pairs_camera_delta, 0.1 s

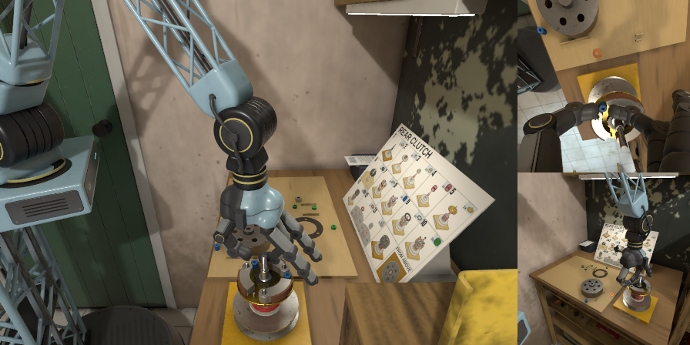R -7 172 621, 5 89 46, 96 9 -28, 13, tips 0 -20 158, 30 116 164, 0 17 160, -30 116 164. Camera 570, -4 -89 -46

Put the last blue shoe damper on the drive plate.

position x=+0 y=-9 z=-5 grip=+1 thumb thumb_x=+0 thumb_y=-1 thumb_z=+0 index index_x=+0 index_y=+8 index_z=-6 middle middle_x=+0 middle_y=+0 middle_z=+0 ring ring_x=+0 ring_y=+7 ring_z=-6
